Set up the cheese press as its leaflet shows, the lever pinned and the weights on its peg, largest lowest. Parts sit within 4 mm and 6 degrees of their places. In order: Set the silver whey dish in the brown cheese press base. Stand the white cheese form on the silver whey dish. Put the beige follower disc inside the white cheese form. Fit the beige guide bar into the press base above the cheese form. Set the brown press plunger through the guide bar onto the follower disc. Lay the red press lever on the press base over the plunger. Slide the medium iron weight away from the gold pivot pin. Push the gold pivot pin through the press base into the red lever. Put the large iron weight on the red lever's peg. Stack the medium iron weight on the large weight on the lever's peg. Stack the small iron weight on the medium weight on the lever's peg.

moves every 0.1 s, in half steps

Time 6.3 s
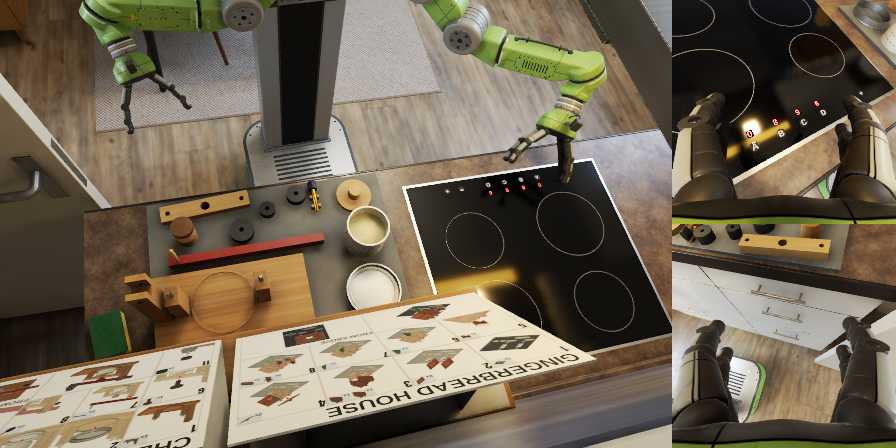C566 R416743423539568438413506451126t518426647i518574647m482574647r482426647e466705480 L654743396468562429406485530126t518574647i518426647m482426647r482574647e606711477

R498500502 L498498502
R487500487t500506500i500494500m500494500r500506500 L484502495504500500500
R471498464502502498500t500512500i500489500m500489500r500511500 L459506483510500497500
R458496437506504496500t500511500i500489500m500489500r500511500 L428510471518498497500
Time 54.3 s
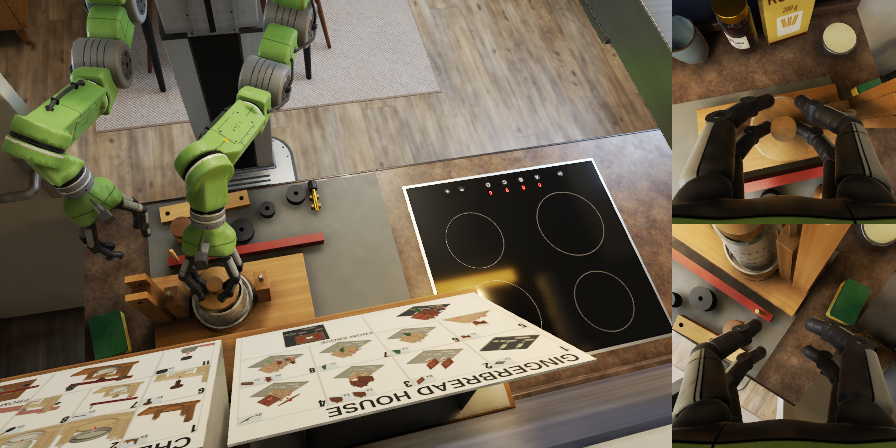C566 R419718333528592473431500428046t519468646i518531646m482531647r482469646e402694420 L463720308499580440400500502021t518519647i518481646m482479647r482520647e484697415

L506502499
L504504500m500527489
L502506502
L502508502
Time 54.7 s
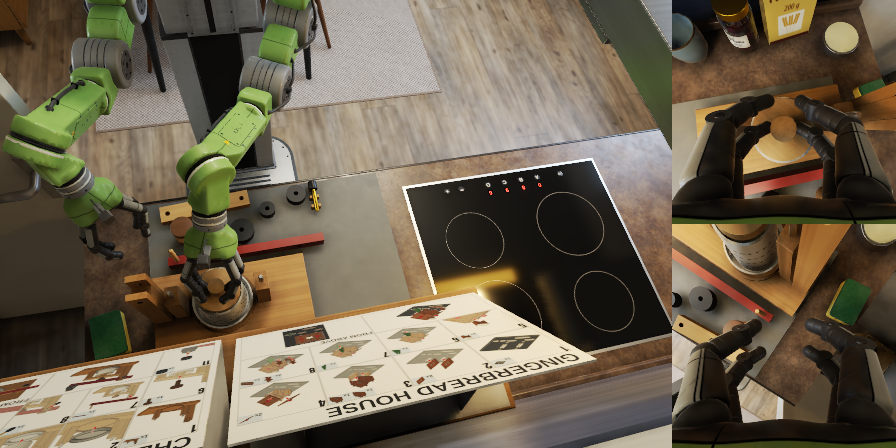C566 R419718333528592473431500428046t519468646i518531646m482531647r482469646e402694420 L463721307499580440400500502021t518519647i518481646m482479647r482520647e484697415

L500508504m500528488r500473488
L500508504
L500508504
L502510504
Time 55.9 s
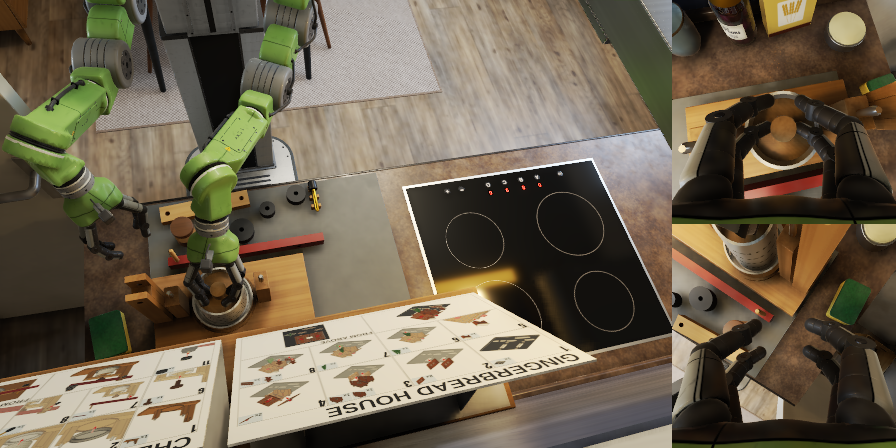C566 R419718333528592473431500428046t519468646i518531646m482531647r482469646e402694420 L463728308499580440400500502021t518519647i518481646m482479647r482520647e485700416

L500508502m500531486
hold
Lr500470486
hold
Lm500532485
Lt500503500i500497500m500529486r500473487
Lt500508500i500491500m500523488r500478489
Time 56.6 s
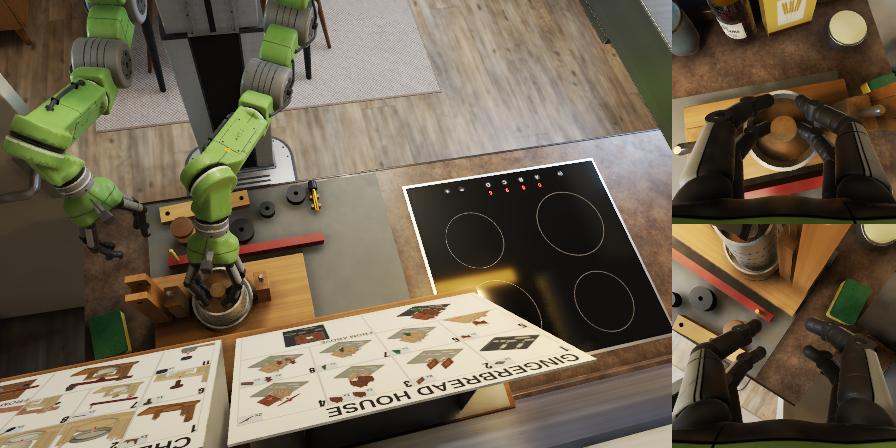C566 R419718333528592473431500428046t519468646i518531646m482531647r482469646e402694420 L463729307499580440400500502022t518519647i518481646m482480647r482520647e485701416

Lt500508500i500491500m500521489r500480489
Lt500506500m500520490r500481490
Lm500518491r500482491
L502498502m500517492r500484493
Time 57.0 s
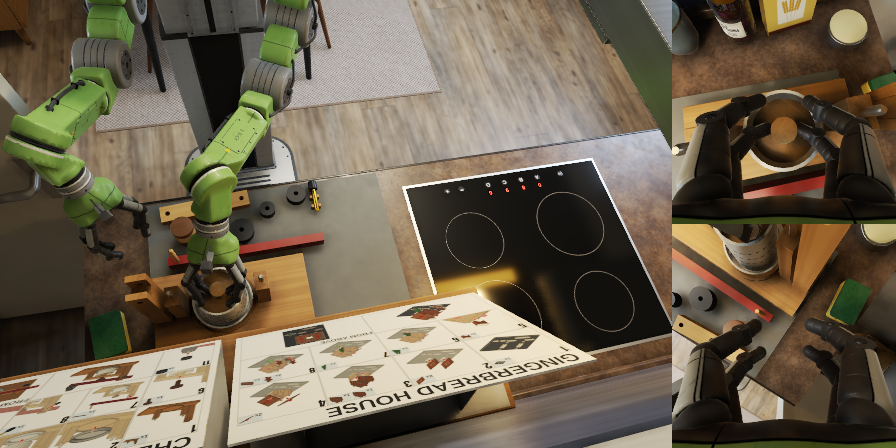C566 R419718333528592473431500428046t519468646i518531646m482531647r482469646e402694420 L463729307499580440400500502040t518528647i518472647m482480644r482521644e485701417

Lm500515493r500485494
Lm500514494r500486494
Lm500513495r500487495
Lm500512496r500488496
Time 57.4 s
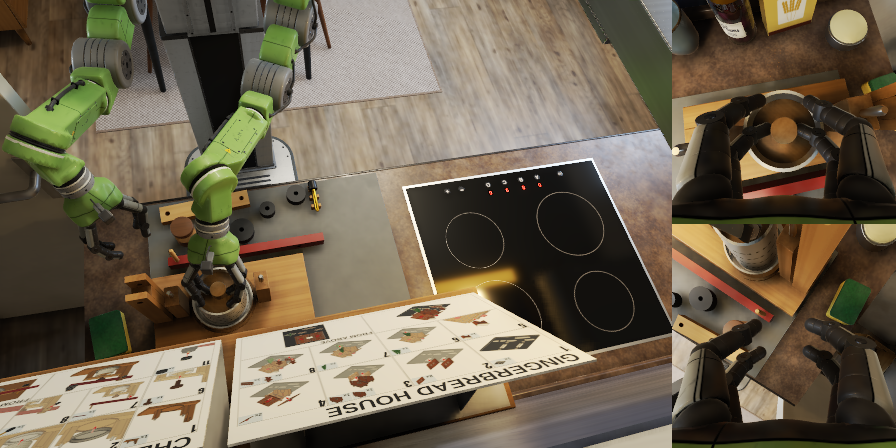C566 R419718333528592473431500428046t519468646i518531646m482531647r482469646e402694420 L463729307499580440400500502040t518528647i518472647m482479644r482522644e485701416

Lm500510497r500489497
Lm500509498r500490498
Lm500508498r500491498
Lm500507499r500492499
Lm500506499r500494499
Lm500505499r500495499
Lm500503500r500496499
Lm500502500r500497500
R502498504500498500500 L502496504m500501500r500498500
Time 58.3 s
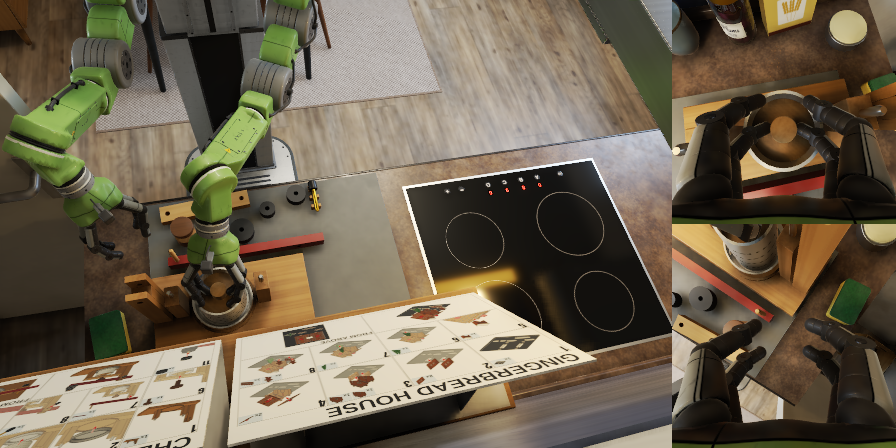C566 R419718333528592473431500428046t519468646i518531646m482531647r482469646e402694420 L463729307499580440400500502040t518528647i518472647m482478646r482522645e485701416

R507502511500494502500 L501480510m500501500r500499500
R514506519501488506500 L502462516t500501500i500499500m500498500r500501500
R521512530499480508500 L507446525500498502500t500507500i500493500m500491500r500509500
R529518539499474510500 L516444536502496502500t500510500i500490500m500485501r500515501
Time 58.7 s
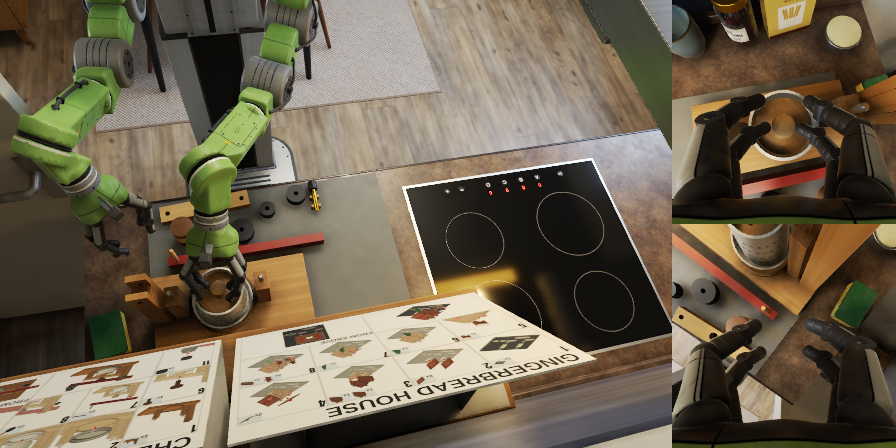C566 R421720336527593475437498422046t519468646i518531646m482531647r482469646e403695421 L464723310499580440400499501043t518530647i518471647m482475646r482524646e485699418

R533520545499468512500 L532458553504494502500i500491500m500486501r500514501
R536522548502466514500 L548480569504490502500t500505500
R538524548502464514500t500501500 L563496581506486501500r500504500
R538524548502464514500 L570500589508486501500
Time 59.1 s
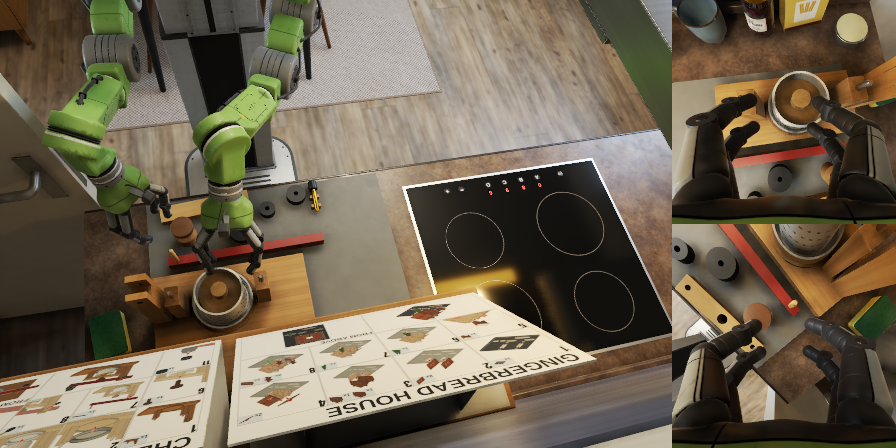C566 R428725345524595481457493410046t519469646i518531646m482531647r482469646e405697426 L472717323501581442400498495060t518538647i518462647m482462647r482538647e489701426

R538524548502464514500 L573502592508484501500
R536524548499466512500 L573504592508484501500
R536524548499466512500 L576504586508484501500
R536522548502464514500 L583504577508484501500e524514554
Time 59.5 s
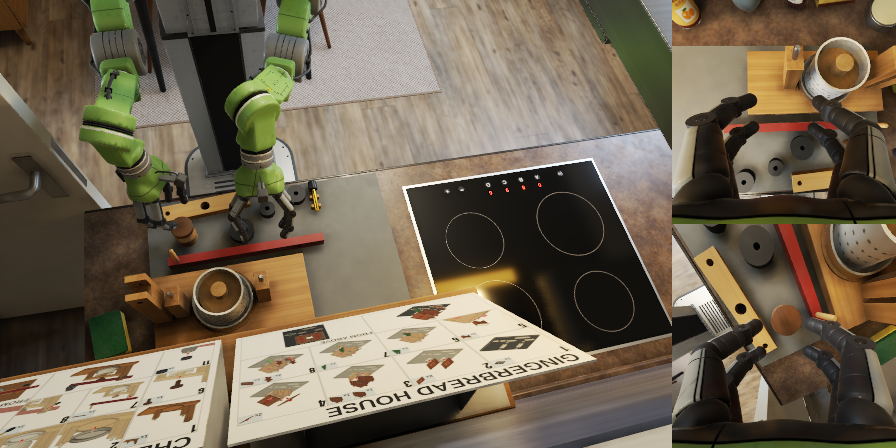C566 R436730355519597486482490402045t519469646i518531646m482531647r482469646e406700432 L488718341506584445401497484061t518539647i518462647m482461647r482538647e495704441

R536524548502464514500 L595508560508482501500
R535524546502466514500 L606510545508482501500
R535524544501466512500 L612510530506482501500
R533528545501468512500 L611510522506482499500
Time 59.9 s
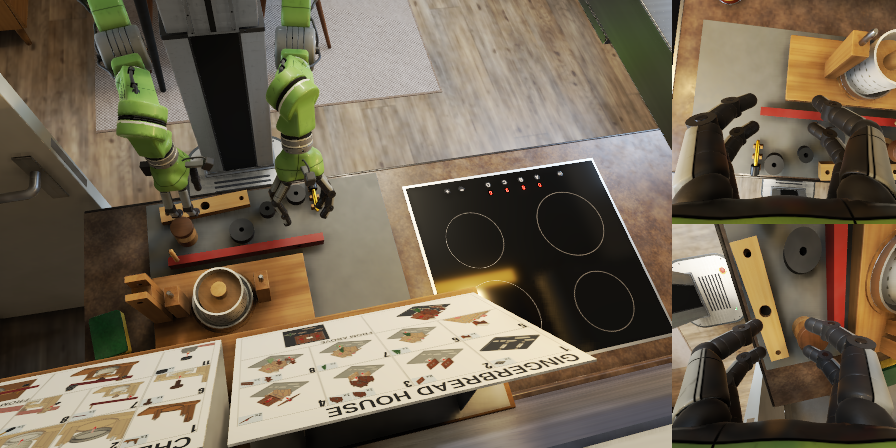C566 R443735364511599491508490401045t519469646i518531646m482531647r482469646e407702435 L509719350511586450404496473061t518539647i518462647m482461647r482538647e500706448

R524536536501472510500 L613510518506482499500
R517544526501478508500 L613508518504482500500
R508544515500484504500 L613510518504482500500
R503536506500492502500 L613510518504482498500
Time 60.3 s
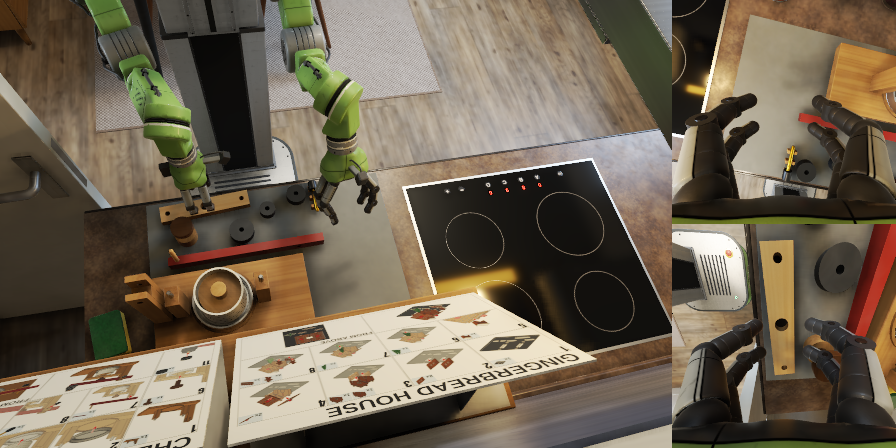C566 R447743370507600493525491404045t519469646i518531646m482531647r482469646e407706438 L532722354516588455408497461061t518539647i518462647m482461647r482538647e504705447

R500520502 L611508518504482498500
L611510518504482500500
L610508516504482500500
L610508516504484500500
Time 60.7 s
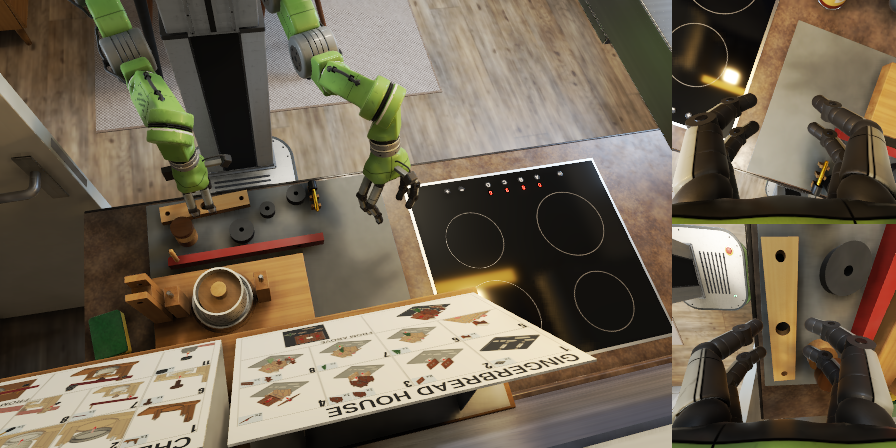C566 R447746370506600493526491404045t519469646i518531646m482531647r482469646e407707438 L555724357521589460414498450061t518539647i518462647m482461647r482538647e511703443

R498498502500498500500 L600508515504486498500
L586506514504486498500
R498498502500500500500 L562504511502490498500
L539500508500492498500
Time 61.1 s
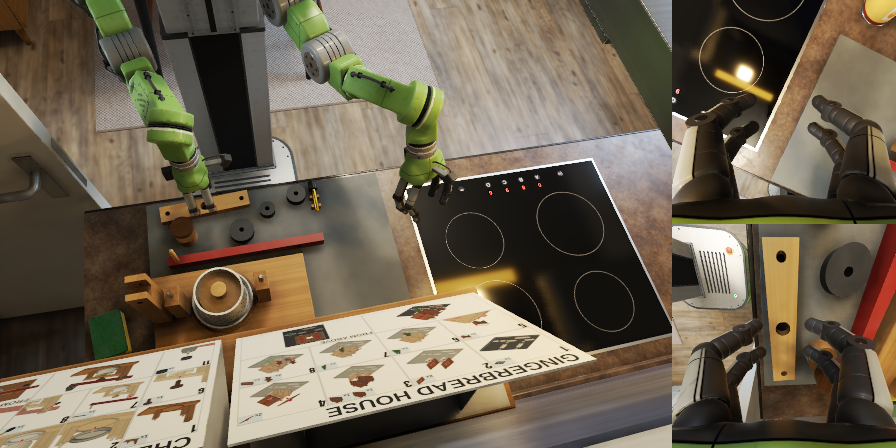C566 R447746370506600493527491404045t519469646i518531646m482531647r482469646e407707438 L574726359524590464418499442061t518539647i518462647m482461647r482538647e518701439

R498500502 L519500504
hold
hold
hold
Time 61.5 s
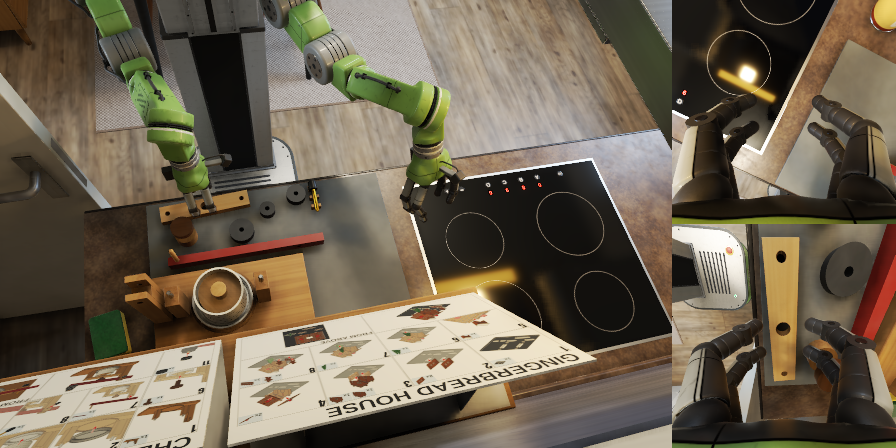C566 R447746370506600493526491404045t519469646i518531646m482531647r482469646e407707438 L576726360526590465419500441061t518539647i518462647m482461647r482538647e519701439

hold
hold
R496498500 L494498501
hold
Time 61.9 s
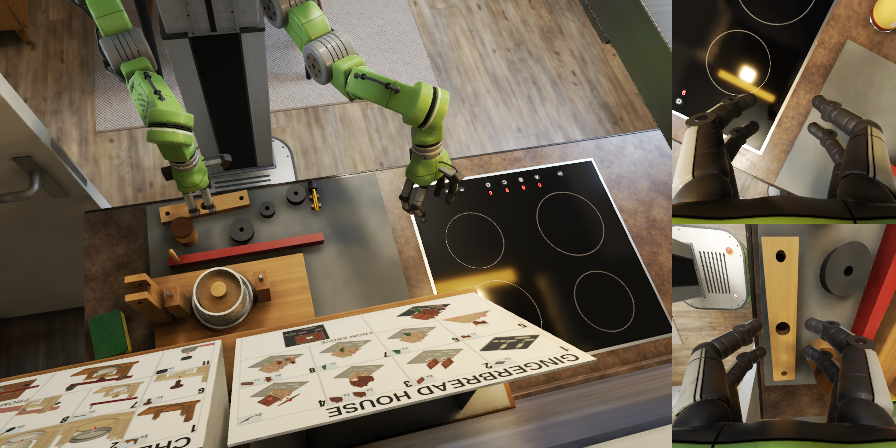C566 R447746370506600493526491404045t519469646i518531646m482531647r482469646e407707438 L576726359526590465419500441061t518539647i518462647m482461647r482538647e519701439

hold
R498500502
hold
R498502502
R500514502
